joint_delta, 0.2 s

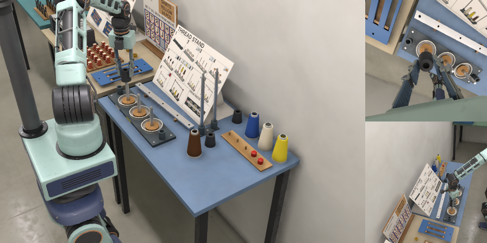R joints -71 53 -27 76 25 57 -9, 375 492 177, 0 0 -100, 75 -67 0, 37. Torso joints 437. Base. Camera -187 -1024 1151, 38 69 -62, 87 -49 0

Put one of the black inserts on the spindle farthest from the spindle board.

R504517508502504480498490 B500500500
